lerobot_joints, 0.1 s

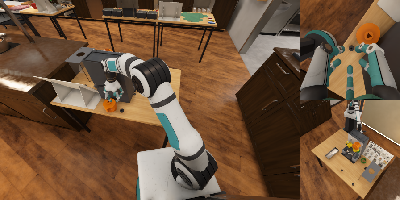R joints -31 40 77 11 66 65, 573 357 191, -13 12 -98, 77 -62 -18, 54, tips 0 -35 146, 33 -11 147, 20 28 147, -20 28 147, -33 -11 146. Torso joints 603. Base. Head -9 52. Camera 17 178 823, 61 -9 -78, -15 -99 0
{"j1.pos": -30.7, "j2.pos": 40.4, "j3.pos": 77.3, "j4.pos": 10.9, "j5.pos": 65.7, "j6.pos": 64.9, "grip.pos": 34, "thumb_x.pos": 0.0, "thumb_y.pos": -34.9, "thumb_z.pos": 146.5, "index_x.pos": 33.1, "index_y.pos": -10.5, "index_z.pos": 146.7, "middle_x.pos": 20.3, "middle_y.pos": 28.1, "middle_z.pos": 146.6, "ring_x.pos": -20.4, "ring_y.pos": 28.3, "ring_z.pos": 146.8, "little_x.pos": -33.2, "little_y.pos": -10.8, "little_z.pos": 146.4, "t1.pos": 603.2, "forward.pos": 0.0, "left.pos": 0.0, "turn_left.pos": 0.0, "pan.pos": -8.6, "tilt.pos": 51.5}

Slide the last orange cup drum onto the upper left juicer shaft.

{"j1.pos": -34.7, "j2.pos": 48.8, "j3.pos": 66.7, "j4.pos": 4.8, "j5.pos": 66.1, "j6.pos": 61.4, "grip.pos": 34, "thumb_x.pos": 0.0, "thumb_y.pos": -34.8, "thumb_z.pos": 146.7, "index_x.pos": 33.0, "index_y.pos": -10.4, "index_z.pos": 146.7, "middle_x.pos": 20.2, "middle_y.pos": 28.1, "middle_z.pos": 146.7, "ring_x.pos": -20.3, "ring_y.pos": 28.3, "ring_z.pos": 146.9, "little_x.pos": -32.8, "little_y.pos": -11.1, "little_z.pos": 146.6, "t1.pos": 603.3, "forward.pos": -0.1, "left.pos": -0.1, "turn_left.pos": 0.0, "pan.pos": -8.6, "tilt.pos": 51.6}
